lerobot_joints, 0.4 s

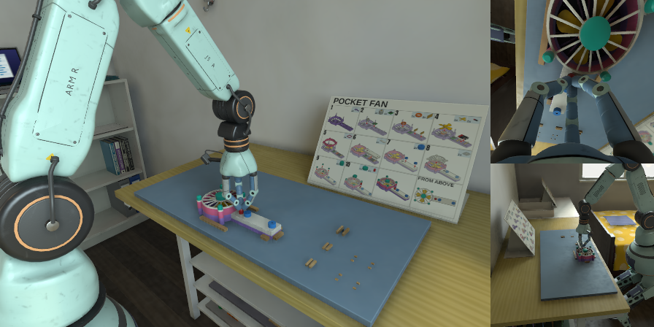R joints 3 9 123 2 37 6, 366 -18 65, 0 1 -100, 98 -18 0, 0, tips 0 -8 147, 6 3 148, -6 3 148. Torso joints 147. Base. Camera -111 -498 441, 67 64 -37, 67 -74 -6
{"j1.pos": 3.0, "j2.pos": 9.0, "j3.pos": 122.8, "j4.pos": 1.5, "j5.pos": 36.6, "j6.pos": 6.4, "grip.pos": 0, "thumb_x.pos": 0.0, "thumb_y.pos": -8.3, "thumb_z.pos": 147.3, "index_x.pos": 6.1, "index_y.pos": 2.8, "index_z.pos": 147.9, "middle_x.pos": -6.3, "middle_y.pos": 3.0, "middle_z.pos": 147.8, "t1.pos": 147.3, "forward.pos": 0.0, "left.pos": 0.0, "turn_left.pos": 0.0}

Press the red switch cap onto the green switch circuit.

{"j1.pos": 2.6, "j2.pos": 8.8, "j3.pos": 123.4, "j4.pos": 1.4, "j5.pos": 36.3, "j6.pos": 6.8, "grip.pos": 0, "thumb_x.pos": 0.0, "thumb_y.pos": -1.3, "thumb_z.pos": 143.3, "index_x.pos": -6.0, "index_y.pos": -3.1, "index_z.pos": 141.9, "middle_x.pos": 5.7, "middle_y.pos": -3.0, "middle_z.pos": 141.8, "t1.pos": 147.3, "forward.pos": 0.1, "left.pos": 0.0, "turn_left.pos": 0.0}
